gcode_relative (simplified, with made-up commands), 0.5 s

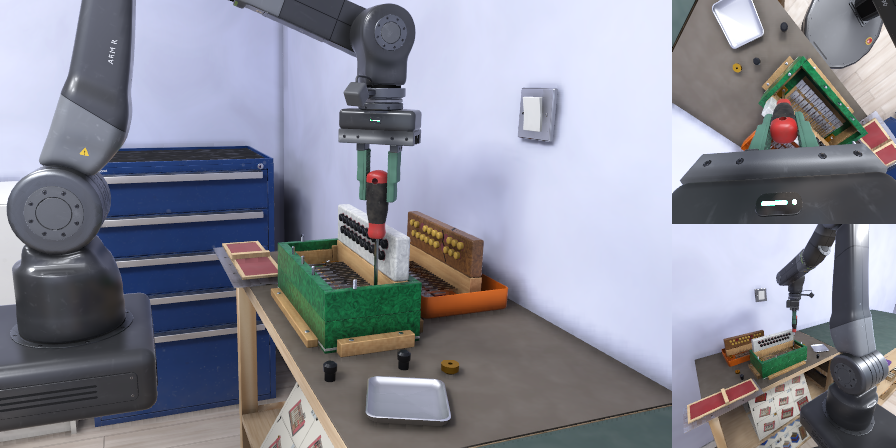R 498 -99 232, 1 1 -100, -77 64 0, 31. Base. Camera 161 -893 387, 32 92 -23, 95 -32 1

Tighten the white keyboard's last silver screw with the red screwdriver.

G91 G1 X1.8 Y1.0 Z-0.1 A-0.3 B0.4 C-35.6 S22.4
